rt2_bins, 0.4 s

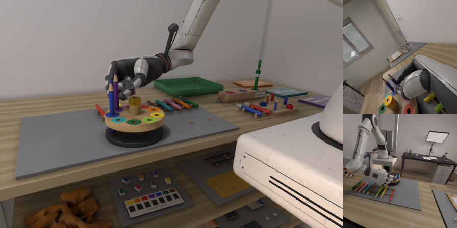R 513 272 109, -70 59 -42, 65 76 0, 0, tips 21 53 176, 23 80 178, 9 64 89, -14 61 80, -31 60 72. Base. Camera -51 464 273, 79 -50 -35, -52 -85 4

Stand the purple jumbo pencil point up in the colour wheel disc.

0 128 128 120 128 128 128 255 128 128 128 128 128 128 128 128 128 128 128 128 128 128 128 128 128 128
